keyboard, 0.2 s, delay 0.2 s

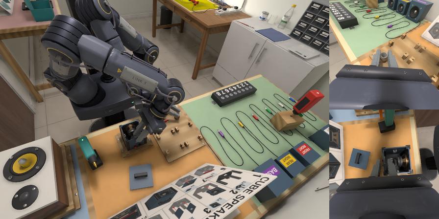R -58 534 316, -50 82 -26, -46 0 89, 20. L 104 581 477, 87 44 -22, -24 0 -97, 20. Base. Camera 627, 6 76 65, 100 -8 0

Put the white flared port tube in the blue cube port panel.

R> a32 r16 w1 i5 l10 L> a1 r32 s1 x9
